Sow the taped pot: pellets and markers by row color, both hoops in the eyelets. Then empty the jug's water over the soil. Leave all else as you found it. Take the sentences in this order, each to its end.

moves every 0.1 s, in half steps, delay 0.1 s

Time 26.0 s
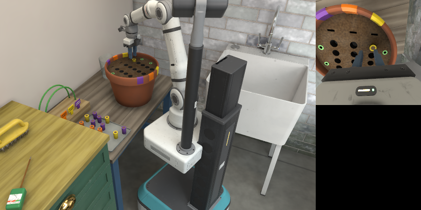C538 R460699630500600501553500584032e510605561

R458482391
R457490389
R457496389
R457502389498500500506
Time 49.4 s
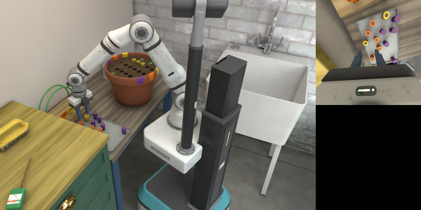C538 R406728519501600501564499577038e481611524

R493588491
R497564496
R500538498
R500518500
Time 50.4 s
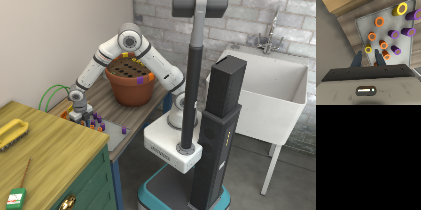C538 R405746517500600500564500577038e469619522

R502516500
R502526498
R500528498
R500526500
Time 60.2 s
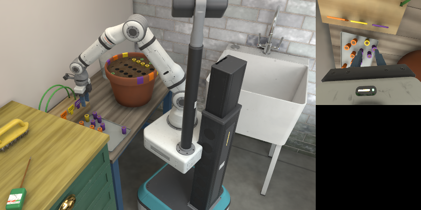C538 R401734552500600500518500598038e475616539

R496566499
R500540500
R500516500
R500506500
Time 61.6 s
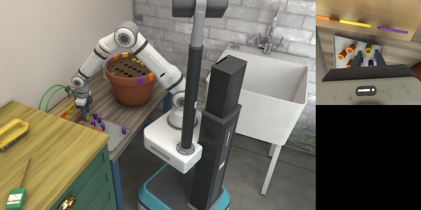C538 R400751551500600500518500598038e464624540

R500510500
hold
hold
R500498500500500500475
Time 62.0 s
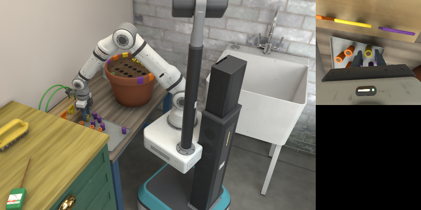C538 R400753551500600500518500598038e463626540

hold
hold
hold
hold
hold
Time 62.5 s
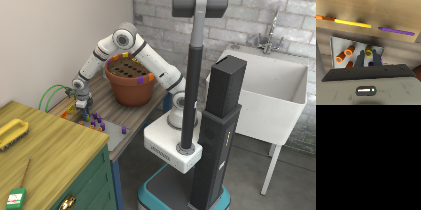C538 R400753551500600500518500598023e463626540

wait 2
R502488500
R502472500
R502442500
R500418500
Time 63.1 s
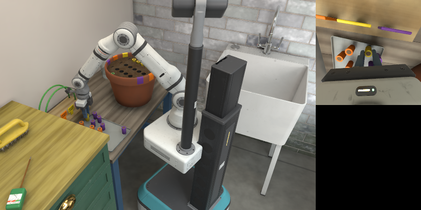C538 R400751551500600500518500598022e464624540

R502396502
R507386503
R513384508
R522386515
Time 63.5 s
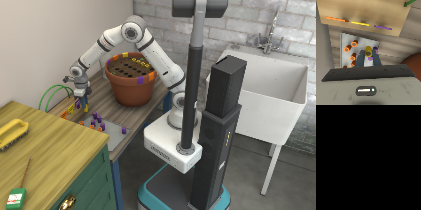C538 R400732551499600500518500598022e474616538

R536392523
R549398531
R564410539
R574422548500502498500
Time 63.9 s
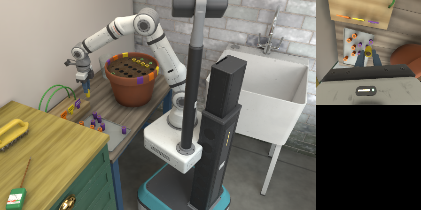C538 R407709556499600500518500598022e488607538

R581438553
R587450558
R594462561
R596470563502502500500
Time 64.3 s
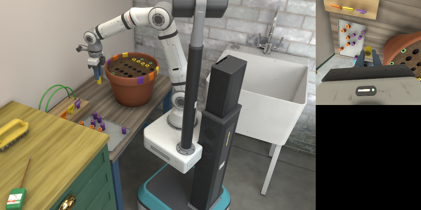C538 R423696566500600500519500598022e504601538

R597478565
R597484565
R599486564500502498500
R599488564500504498500
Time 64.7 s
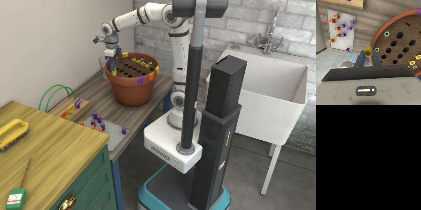C538 R442691579499600500519500598022e518598536

R599488566
R597490566
R599492566502502498500
R599498566
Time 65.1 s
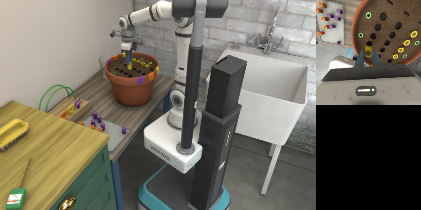C538 R462688592499600499521501598022e527597533

R599506566502502500500
R595516565502502500500
R581532557
R563546545
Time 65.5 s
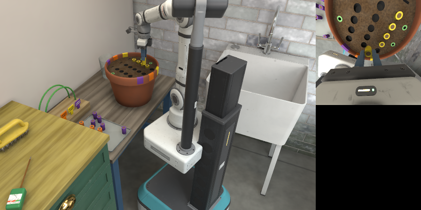C538 R482689605499600500523501597022e530597531

R536548527
R514536510
R502520502
R498508500
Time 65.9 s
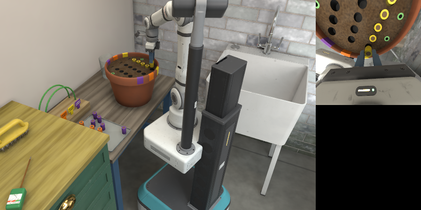C538 R490697611500600500523500597022e528597535

R500502500
hold
hold
hold
R500506500
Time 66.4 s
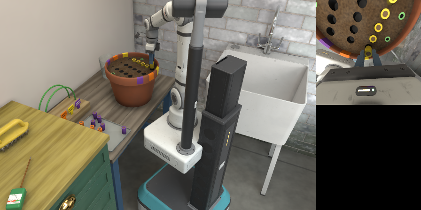C538 R490698611500600500523500597022e528597536

R500514500
R500524500
R500532500
R500536500
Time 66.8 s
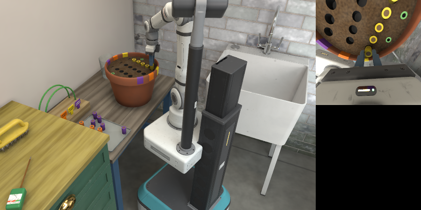C538 R490702611500600500523500597022e527597537

R500538500
R500536500
R500530500
R500524500
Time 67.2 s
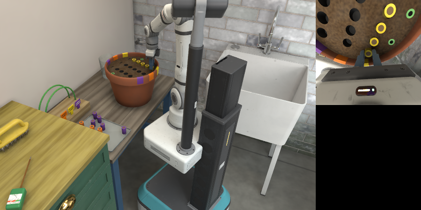C538 R490708611500600500523500597022e526598540

R500520500
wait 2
R500510500
R500502500500502498510
R500500500
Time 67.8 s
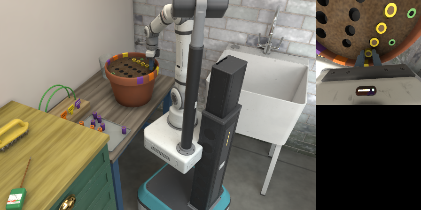C538 R490708611500600500523500597022e525598541

R500498500500500500500
hold
hold
hold
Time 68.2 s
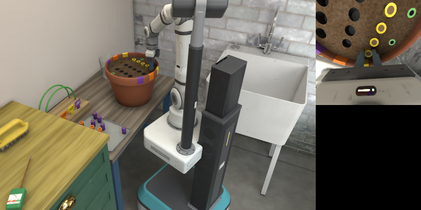C538 R490708611500600500523500597022e526598541

hold
R500500500
hold
hold
R500488500
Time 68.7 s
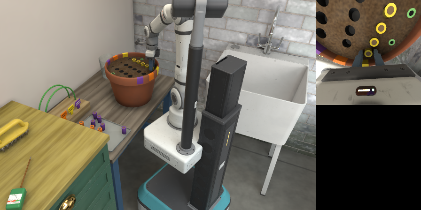C538 R490708611500600500523500597032e526598541

R498474498
R484454486500502500500
R465444471500504500500
R438450453500506500500
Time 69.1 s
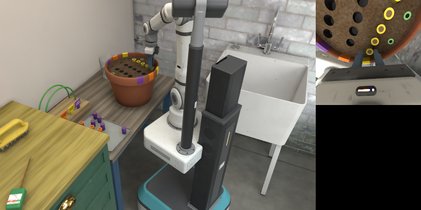C538 R488702609500600500524500597032e527598538

R420468437500508500500
R409486431498510500500
R408496427498510500500
R409502429498510500500
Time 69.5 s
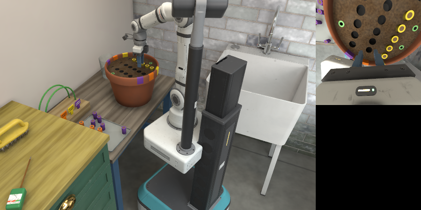C538 R472696597500600500530499595032e528597533

R406506427498510502500
R406510427498510502500
R406512427498510502506
R407514429500510500500
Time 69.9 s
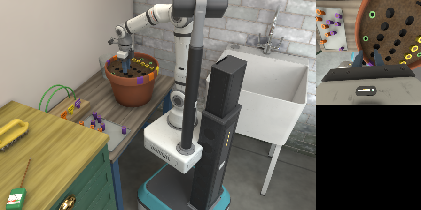C538 R454697582500600500536500593032e524597534

R407514429500510500500
R407514429498510500500
R407514429498510502500
R407516429498510502500
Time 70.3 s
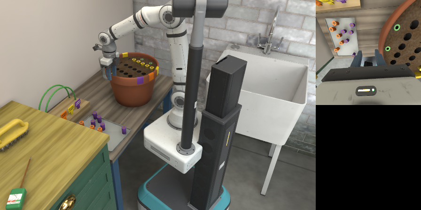C538 R435700568501600500543499590038e514599536

R407520429498510502500
R409528431498510502500
R411538432500510502500
R416550436500510500500
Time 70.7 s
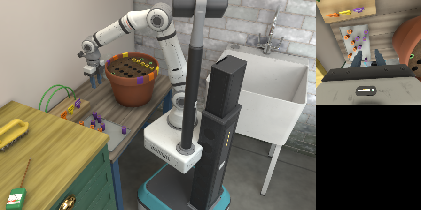C538 R417704554500600500549500587038e500602536

R420562439498508500500
R428578448498506500500
R439590455498506502500
R453602467500506502500
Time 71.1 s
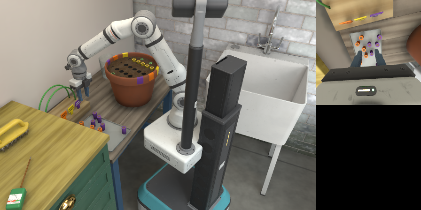C538 R402717542501600500553499585038e484609534

R466606475
R480604487
R489594494
R498568498
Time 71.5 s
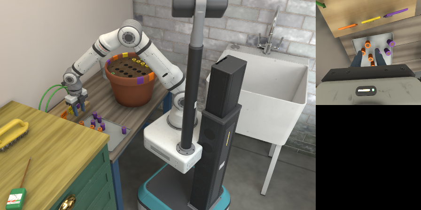C538 R396738537500600500555499583038e469619532

R500540498
R500518500
R500508500
R500502500500502500500
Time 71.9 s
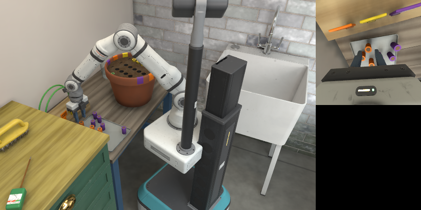C538 R395746537500600500555500583038e464623532

hold
hold
hold
R500506502
R500514500
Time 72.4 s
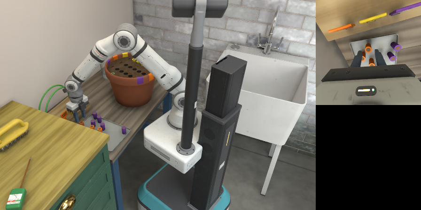C538 R395746537500600500556500583038e464624532

R500526500
R500530500
R500528500
R500520500
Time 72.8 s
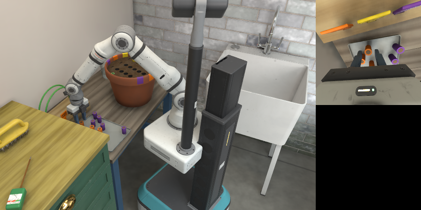C538 R395751537500600500556500583038e462626533

hold
hold
R500500500
R500500500500500500475
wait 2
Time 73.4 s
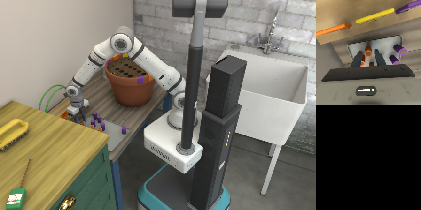C538 R395753537500600500556500583038e460627533

hold
hold
hold
hold
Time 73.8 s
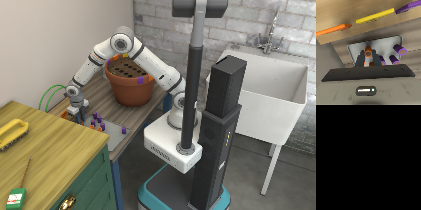C538 R395753537500600500556500583022e460627533

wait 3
R500486500
R502470500
R502440502
R505416503
R508396511
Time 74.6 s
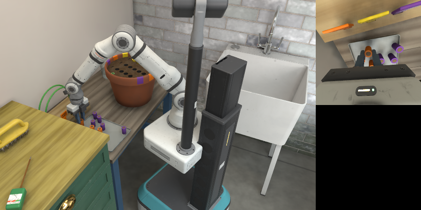C538 R396748537500600500556500583022e463624532

R515388520
R521388533
R529394544
R537402555
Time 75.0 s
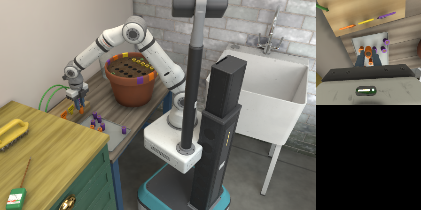C538 R398726541500600500556500583022e475614533

R544410564
R550422576
R553432583
R555442587
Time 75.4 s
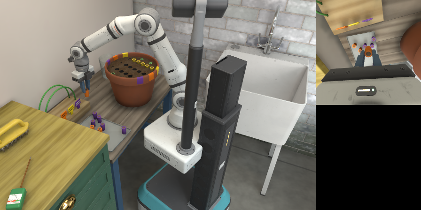C538 R406707554500600500556500583022e489607537

R558450590
R560458594
R563462596
R563464596
